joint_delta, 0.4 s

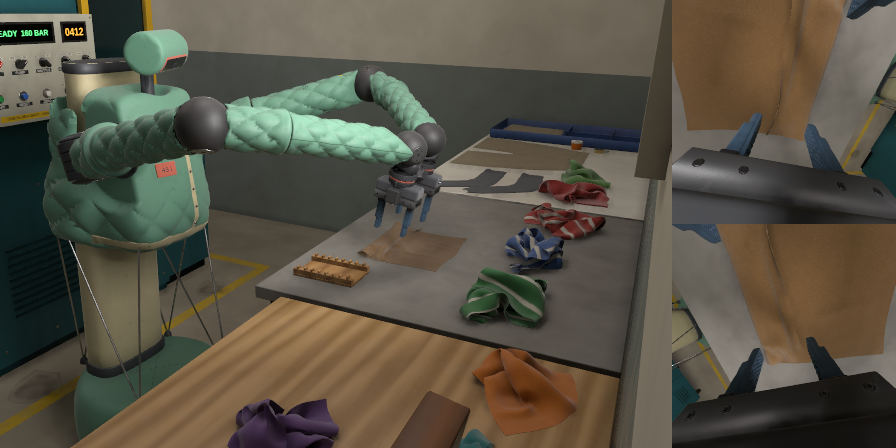R joints 109 16 -110 80 -61 84 146, 833 51 869, -18 0 -98, 98 4 -18, 61. L joints 113 36 -115 90 116 -85 -40, 827 188 869, -17 0 -98, -98 -4 17, 60. Torso joints 456. Base. Camera 1478 -1346 1393, -47 82 -32, 86 51 2

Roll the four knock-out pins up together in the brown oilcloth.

R547531469642363370612515 L540545477639353623616516 T501 B500500500
